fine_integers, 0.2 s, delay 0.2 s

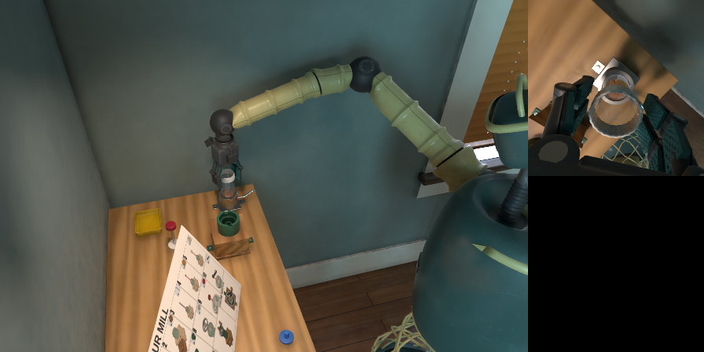R 880 -128 133, 1 0 -100, -49 -87 0, 68. Base. Camera 294 883 1099, 31 -71 -64, -92 -40 0
88046,-12793,13316,-30381,7928,-134,6836,0,0,0

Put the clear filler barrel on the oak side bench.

88033,-12793,13346,-24624,19502,-131,6838,0,1,-1
